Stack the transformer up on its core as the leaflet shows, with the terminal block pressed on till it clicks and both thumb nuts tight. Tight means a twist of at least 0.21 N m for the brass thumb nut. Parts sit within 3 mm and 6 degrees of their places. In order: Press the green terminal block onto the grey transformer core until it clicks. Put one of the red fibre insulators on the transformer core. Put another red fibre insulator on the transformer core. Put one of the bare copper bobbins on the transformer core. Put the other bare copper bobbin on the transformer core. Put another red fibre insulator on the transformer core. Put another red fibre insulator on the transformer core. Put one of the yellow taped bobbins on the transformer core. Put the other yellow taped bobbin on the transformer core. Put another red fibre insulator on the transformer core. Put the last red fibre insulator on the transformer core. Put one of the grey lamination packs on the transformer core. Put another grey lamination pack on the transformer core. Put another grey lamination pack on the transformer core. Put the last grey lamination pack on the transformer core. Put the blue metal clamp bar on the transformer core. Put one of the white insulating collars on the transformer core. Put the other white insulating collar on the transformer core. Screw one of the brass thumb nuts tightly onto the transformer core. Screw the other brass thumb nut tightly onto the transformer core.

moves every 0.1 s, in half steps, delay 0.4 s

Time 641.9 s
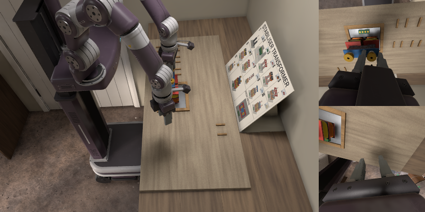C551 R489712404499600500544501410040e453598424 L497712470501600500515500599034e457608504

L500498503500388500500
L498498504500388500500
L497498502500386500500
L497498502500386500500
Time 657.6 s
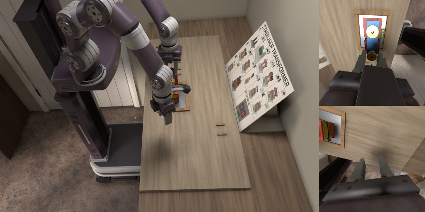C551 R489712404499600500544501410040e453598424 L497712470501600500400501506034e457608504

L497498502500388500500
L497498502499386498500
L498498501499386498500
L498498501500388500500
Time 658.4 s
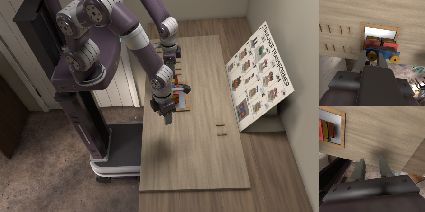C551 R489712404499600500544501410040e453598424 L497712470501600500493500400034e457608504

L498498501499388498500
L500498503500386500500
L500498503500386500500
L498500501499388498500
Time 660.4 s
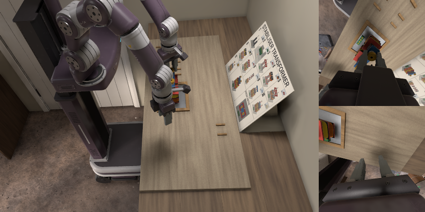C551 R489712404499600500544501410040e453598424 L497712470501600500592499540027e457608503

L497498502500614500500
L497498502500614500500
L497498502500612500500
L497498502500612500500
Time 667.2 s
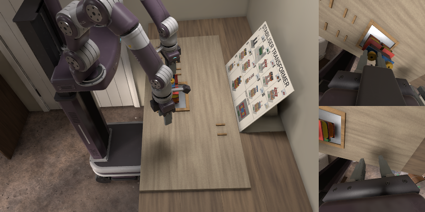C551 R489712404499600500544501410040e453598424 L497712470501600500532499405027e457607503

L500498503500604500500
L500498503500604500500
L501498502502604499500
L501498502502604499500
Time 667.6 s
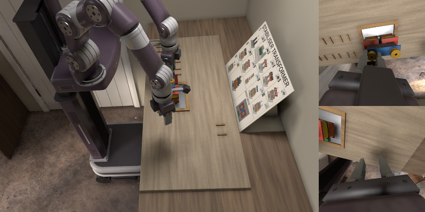C551 R489712404499600500544501410040e453598424 L497712470501600499458500409027e457607503

L500498500500602500500
L500498500500604500500
L500498500500604500500
L500498500500604500500
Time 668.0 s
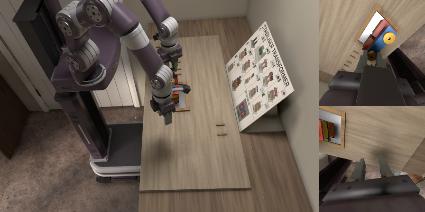C551 R489712404499600500544501410040e453598424 L497712470501600500407501464027e457607503

L500498500500604500500
L500498500500606500500
L500498500499606498500
L499498498499604498500
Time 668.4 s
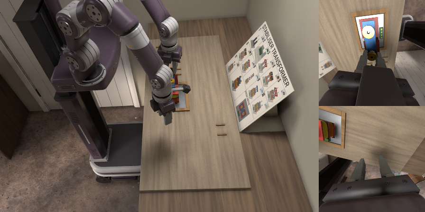C551 R489712404499600500544501410040e453598424 L497712470501600500407501538027e458608503

L499498498499600498500
L500498500500576500500
L500498500500548500500
L499498498499522498500
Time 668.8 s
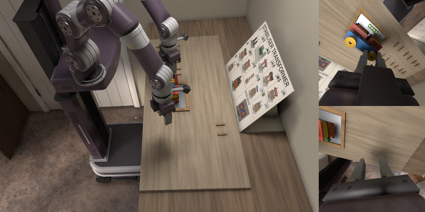C551 R489712404499600500544501410040e453598424 L497712470501600500459500591027e458608503

hold
hold
L497498500500524500500
L497498500500544500500
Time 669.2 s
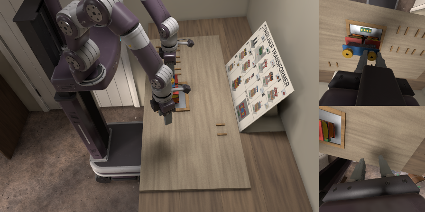C551 R489712404499600500544501410040e453598424 L497712470501600500506500600027e458608503

L497498500498540501500
L499498498497524500500
L499498498499512498500
hold
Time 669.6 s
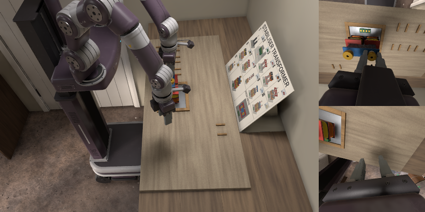C551 R489712404499600500544501410040e453598424 L497712470501600501517499599027e457608503

hold
L499498498500500500513
hold
hold
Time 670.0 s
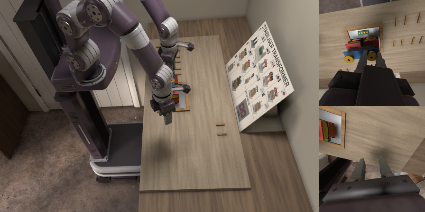C551 R489712404499600500544501410040e453598424 L497712470501600500532500595027e457608503

Le495504506
L498494504
L498478507
L495464511500496500500
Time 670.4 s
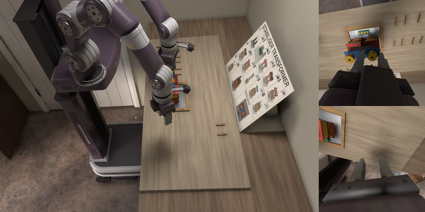C551 R489712404499600500544501410040e453598424 L497712469501600500532499595040e457608503

L494460519500484500500
L494464529500470500500
L494478536500462500500
L494490536500460500500
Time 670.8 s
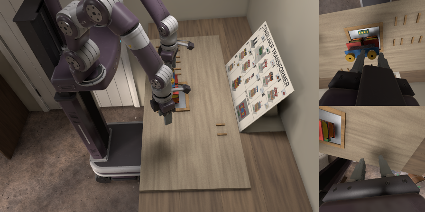C551 R489712404499600500544501410040e453598424 L497710470501600500532500595040e457607504

L492500536500460500500
L492504536500462500500
L493504535500462500500
L493504535500460500500
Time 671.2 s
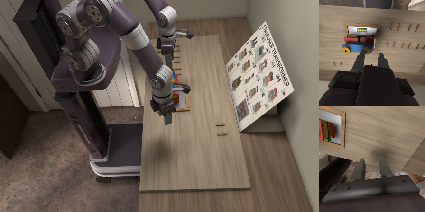C551 R489712404499600500544501410040e453598424 L496703476501600500510500599040e454602509

L493506535500460500500
L493506535501462502500
L493504535500462500500
L493504535500462500500
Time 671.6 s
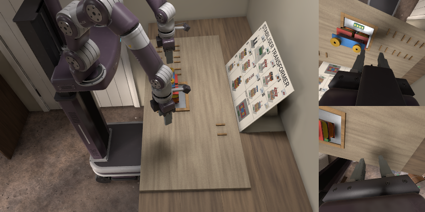C551 R489712404499600500544501410040e453598424 L495704483501600499482501598040e453600512

L492506536500462500500
L493506535500462500500
L492506536500460500500
L493504535502460499500
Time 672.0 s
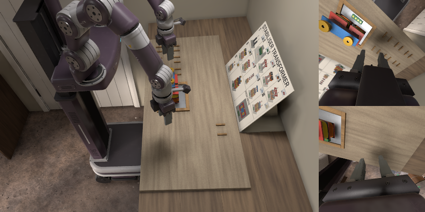C551 R489712404499600500544501410040e453598424 L494706490501600499454501589040e452599516

L493504535503462500500
L492506533501462502500
L493506535500462500500
L493504535500462500500
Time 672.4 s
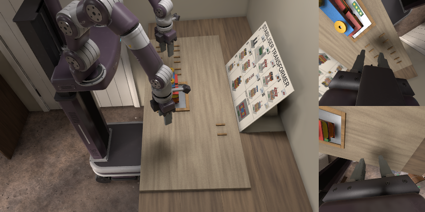C551 R489712404499600500544501410040e453598424 L493707497501600499430501572040e452598519

L492504536500462500500
L493506535500462500500
L493506535500462500500
L493506535502462499500
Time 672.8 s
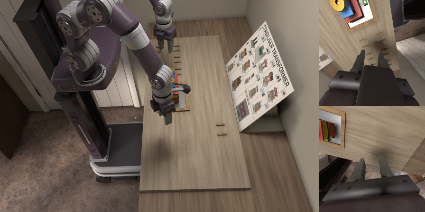C551 R489712404499600500544501410040e453598424 L492709504501600500413501549040e452597522

L492506536502464499500
L491506539500468500500
Re502500499 L494504532500480500500e495504516
L495502524
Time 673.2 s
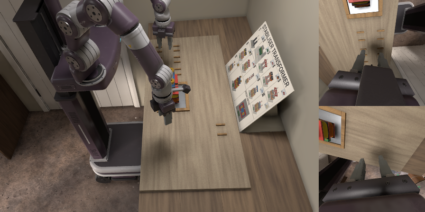C551 R489712404499600500544501410040e453598424 L491710511501600499403501523040e452597526

L495500514
hold
hold
hold
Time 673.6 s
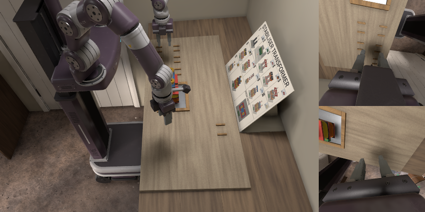C551 R489712404499600500544501410040e453598424 L490712518501600499400501504040e451597529

hold
hold
hold
hold
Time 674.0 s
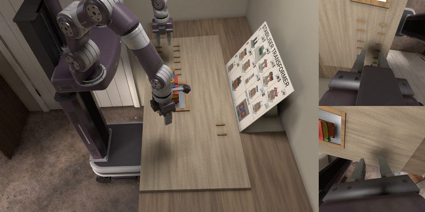C551 R489712404499600500544501410040e453598424 L490712519501600500400501504040e451597530

hold
hold
hold
hold
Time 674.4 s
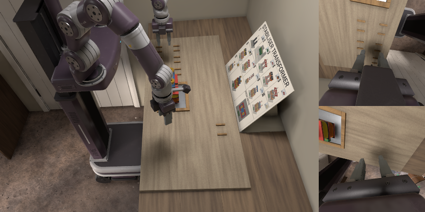C551 R489712404499600500544501410040e453598424 L490712519501600500400501504040e451597530

done
